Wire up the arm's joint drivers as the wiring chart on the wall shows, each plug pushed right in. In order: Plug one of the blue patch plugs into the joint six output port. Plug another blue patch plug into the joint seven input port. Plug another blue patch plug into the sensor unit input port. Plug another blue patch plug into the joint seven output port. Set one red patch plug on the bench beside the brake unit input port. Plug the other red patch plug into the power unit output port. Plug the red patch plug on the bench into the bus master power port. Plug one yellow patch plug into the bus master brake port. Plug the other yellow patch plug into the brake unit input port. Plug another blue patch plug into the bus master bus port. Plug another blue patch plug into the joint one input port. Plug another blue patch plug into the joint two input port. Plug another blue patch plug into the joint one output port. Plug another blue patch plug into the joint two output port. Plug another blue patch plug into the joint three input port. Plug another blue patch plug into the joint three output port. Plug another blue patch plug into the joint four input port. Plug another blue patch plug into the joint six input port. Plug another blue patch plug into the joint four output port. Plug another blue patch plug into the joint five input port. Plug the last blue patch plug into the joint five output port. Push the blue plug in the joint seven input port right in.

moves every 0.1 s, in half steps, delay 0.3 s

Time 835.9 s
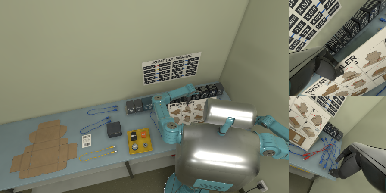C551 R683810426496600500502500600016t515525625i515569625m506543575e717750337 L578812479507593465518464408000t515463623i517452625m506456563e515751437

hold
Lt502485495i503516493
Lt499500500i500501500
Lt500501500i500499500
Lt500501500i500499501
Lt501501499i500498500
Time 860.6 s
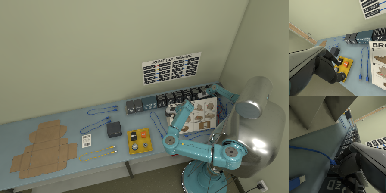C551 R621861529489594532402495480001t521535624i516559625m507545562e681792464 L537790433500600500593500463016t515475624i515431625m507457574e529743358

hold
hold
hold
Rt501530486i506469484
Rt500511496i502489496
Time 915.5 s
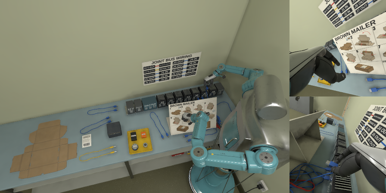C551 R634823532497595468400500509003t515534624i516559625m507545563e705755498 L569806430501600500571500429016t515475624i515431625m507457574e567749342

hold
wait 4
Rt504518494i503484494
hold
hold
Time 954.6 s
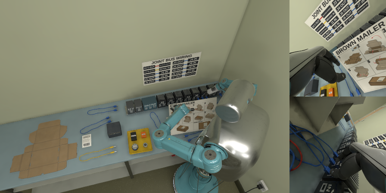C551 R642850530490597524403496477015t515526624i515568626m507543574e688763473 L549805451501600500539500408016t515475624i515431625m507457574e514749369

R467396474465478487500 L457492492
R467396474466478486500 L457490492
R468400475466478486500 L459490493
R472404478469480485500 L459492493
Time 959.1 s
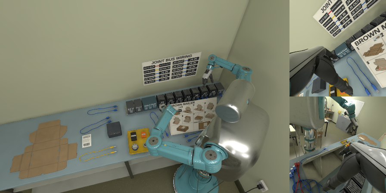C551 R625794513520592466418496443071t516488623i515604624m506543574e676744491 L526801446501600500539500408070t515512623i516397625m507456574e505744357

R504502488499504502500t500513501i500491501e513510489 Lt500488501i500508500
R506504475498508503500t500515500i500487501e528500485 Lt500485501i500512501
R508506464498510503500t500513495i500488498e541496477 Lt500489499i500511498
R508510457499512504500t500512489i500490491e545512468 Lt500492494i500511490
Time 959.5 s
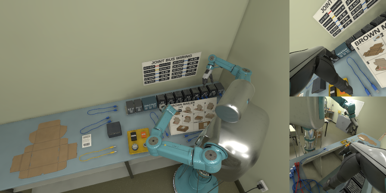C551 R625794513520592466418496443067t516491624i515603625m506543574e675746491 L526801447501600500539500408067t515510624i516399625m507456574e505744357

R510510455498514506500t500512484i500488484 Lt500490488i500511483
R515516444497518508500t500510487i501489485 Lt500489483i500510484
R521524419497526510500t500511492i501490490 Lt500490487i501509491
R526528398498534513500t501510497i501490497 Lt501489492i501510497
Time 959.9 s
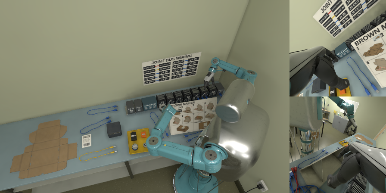C551 R627796505514592463414493450040t516509617i515585621m506543574e683747486 L526801446501600500539500408043t516494622i516416620m507456574e505744357

R531528390500538514500t500502499i500499499 Lt500498499i500501499
R530532392501536513500i500499500 Lt501494498i501504498m500500498
R528538402501532513500t500501500i500497500 Lt500499499i500503500m499500500
R527546416499528512500e507536351 Lt500497499m500500501
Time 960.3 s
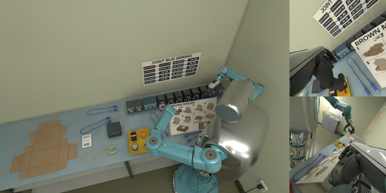C551 R631801486498592461406485469021t517522607i517572608m506543574e696760466 L526801447501600500539500408023t516481607i517428608m507456574e505744357

R529558435500520507500e488534379 Lt500498500i500502501m500500501
R530570455499512504500t500502499i500497499
R531580473t501507498i501493497m500500497 Lt501496499i501504498m500500499
R533586484t500501500i500500499m499500500 Lt500501500i500501500m499500500
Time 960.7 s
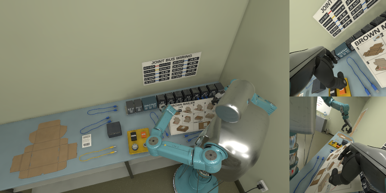C551 R637810467481592464403477491019t516523607i517569608m506543574e704769432 L526801446501600500539500408019t516478606i517431608m506456574e505744357

R534586487t501500500m500500501 Lt500499500i500502500m499500500
R534586487t500498501m500500502 Li499498501m500500501
R532584486i500502501
R534584487
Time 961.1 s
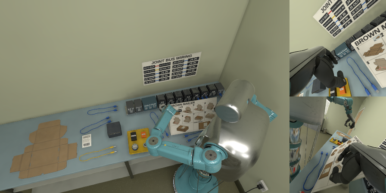C551 R643827461479591465403475495013t517526606i518566606m506543573e701774419 L526801447501600500539500408016t517476606i517433607m506456574e505744357

R534586487
R531582488
R528572488
R524560490
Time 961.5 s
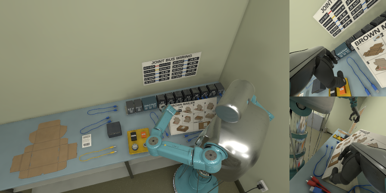C551 R651846458478591465403475495016t517525607i517569608m506543574e697777418 L526801446501600500539500408016t517475606i517431608m506456575e505744357

R516542494
R510524497
R504510498
hold
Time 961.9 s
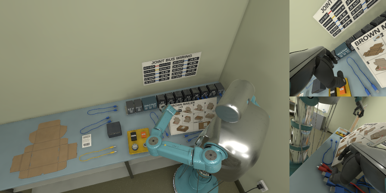C551 R656860456478591465403475495016t517525607i517569608m506543574e693782421 L526801446501600500539500408016t517475606i517431608m506456575e505744357

hold
hold
R499504492502498497500t500505500i500496500
R499508480505498493500t500502499i500498499
R497510466508498489500t501506498i501495498m500500498
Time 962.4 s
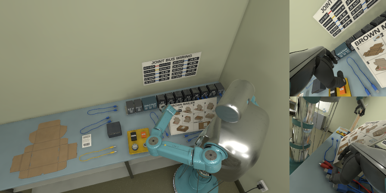C551 R657862456479591465403475494016t517525607i517569608m506543574e692783422 L526801446501600500539500408016t517475606i517431608m506456575e505744357

R497512456510496485500t500502500i500498500m499500500
R496514453512494486500t500502499i500497499m500500499
R496514453512494486500t500498501i500500501m500500501
R496516458510496485500t500500499i500498500
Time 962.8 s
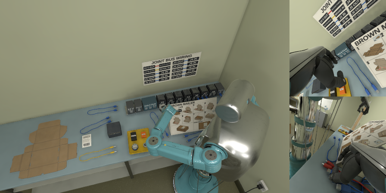C551 R657864452484593468402480492012t517528606i518566607m506543574e693782418 L526801447501600500539500408016t517475606i517431608m506456575e505744357

R495518465508498489500t501505499i501494499m500500498
R498524479505498493500t500501500i500499500m500500501
R500528490502498497500i500501501m500500501
R498526499
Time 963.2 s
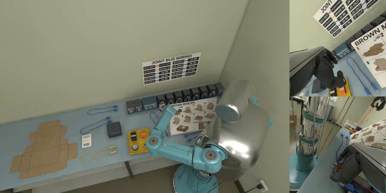C551 R657867442495597475401492487010t517529606i518564607m506543574e693779408 L526801447501600500539500408016t517475606i517431608m506456575e505744357

R499520502e500506514
R500512507t500499501e506500519
R499504512e508498520
R497500518e509498521
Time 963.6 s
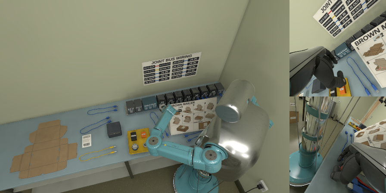C551 R656873439499597478401496486008t517531606i518563608m506543574e691780406 L526801447501600500539500408016t517475606i517431608m506456575e505744357

R496500519e508498523
R498500520
R498500520
R498500520i499501500
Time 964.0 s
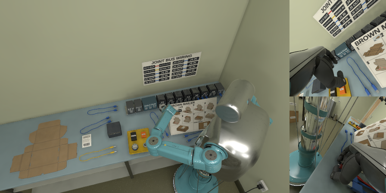C551 R656874442499597478401496486008t517530606i518564608m506543574e693780411 L526801446501600500539500408016t517475606i517431608m506456575e505744357

R498500520
R498500516
R499500512
hold
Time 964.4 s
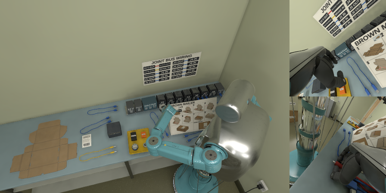C551 R655874446499597478401496486009t517530607i518564608m506543574e693781414 L526801446501600500539500408016t517475606i517431608m506456575e505744357

hold
hold
Rt500505500i500495500
Ri501495500
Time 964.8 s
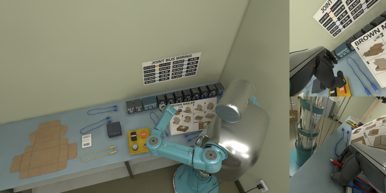C551 R655874449499597478401496486009t517530607i517565608m506543574e693781416 L526801446501600500539500408016t517475606i517431608m506456575e505744357

Ri501495500
Ri501495500
Rt500498499i500498499
Rt501502497i501495497m500500497
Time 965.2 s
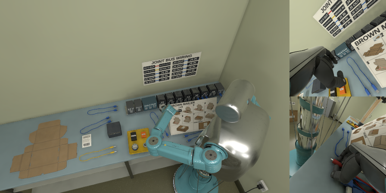C551 R655874449499597478401496486004t518533607i518561608m506543574e693781416 L526801446501600500539500408016t517475606i517431608m506456575e505744357

Rt501507495i501493495
Rt501509496i501493496m500500497
R499498502t500506498i500495498m500500497
R499492502t500503499i500496499m500500497
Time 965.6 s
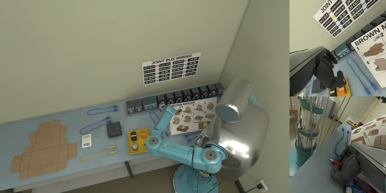C551 R655874448499597478401496486003t518533606i519558607m506543573e693781416 L526801446501600500539500408016t517475606i517431608m506456575e505744357

R500482503500502500500m500500497
R502472504500504500500m500500497
R505460513502510501500i501495498m500500497
R509450529503520502500
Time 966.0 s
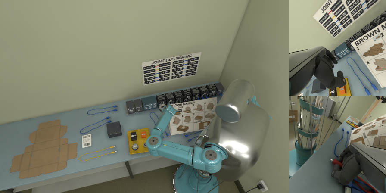C551 R655873449499597478401496486002t518534605i518558607m506543569e693781416 L526801447501600500539500408016t517475606i517431608m506456575e505744357

R514444546504534501500m500500497
R517442563506548499500t501504498
R518440574506556499500t501505498i501494497m500501498
R521440578508558499500t501506497i502493496m500501498
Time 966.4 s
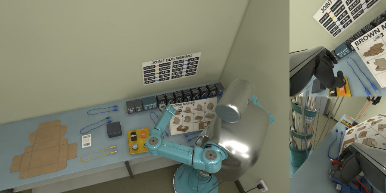C551 R656864453496598480400495498001t518534605i518558608m506543566e696777413 L526801446501600500539500408016t517475606i517431608m506456575e505744357

R521440581508560499500t501508497i502492496
R521440581507560497500t501509496i502491495m500501499
R518438582506560495500t501510495i501490494
R518438582506560495500
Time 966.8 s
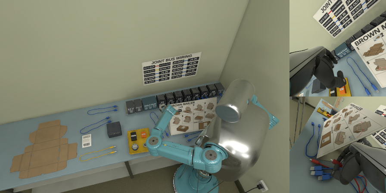C551 R660851470490599487407496538002t518534605i519558607m506544563e699773408 L526801447501600500539500408016t517475606i517431608m506456575e505744357

R517442576505558496500t501511495i501489494
R514450566505550496500e484520501
R512462552505540496500e482522505
R509474536502528497500e488516506
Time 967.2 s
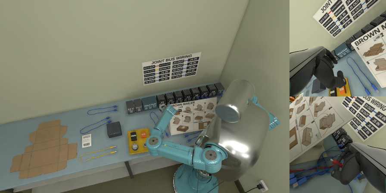C551 R664838488490599496433496574001t518535605i519557607m506545563e699772406 L526801446501600500539500408016t517475606i517431608m506456575e505744357

R505484521501516498500t502509496i502491496
Rt501505498i501494498
Rt501504498i501495498
hold
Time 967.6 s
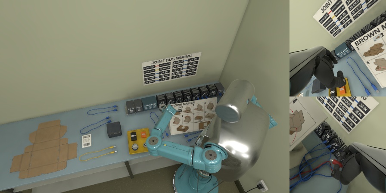C551 R667830498492600501454496589001t518535606i518557607m506545563e696775407 L526801447501600500539500408016t517475606i517431608m506456575e505744357

Rt501505498
hold
hold
hold
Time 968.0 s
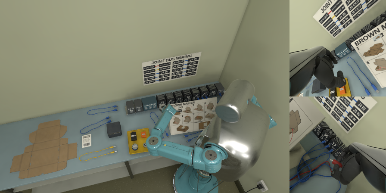C551 R667830498492600501455496589002t518534606i519558608m506545563e696776407 L526801446501600500539500408016t517475606i517431608m506456575e505744357

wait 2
B500504494
B500515479
R498498499 B501528461
B503537447
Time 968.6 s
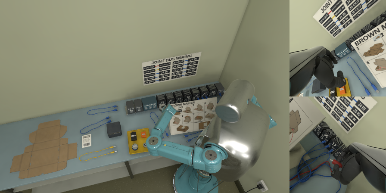C551 R667830498492600501455496589002t518534606i519558608m506545563e696776407 L526801446501600500539500408016t517475606i517431608m506456575e505744357

B504542441
B503541443
B502535451
B502525464
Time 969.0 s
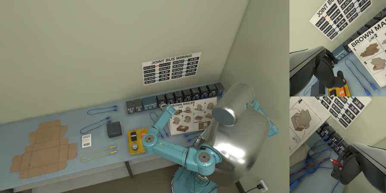C551 R673830483492600502465496594002t518534606i519558608m506545563e692776390 L528800447500600500529500404016t517475606i517431608m506456575e497744360

B501512482
hold
hold
hold
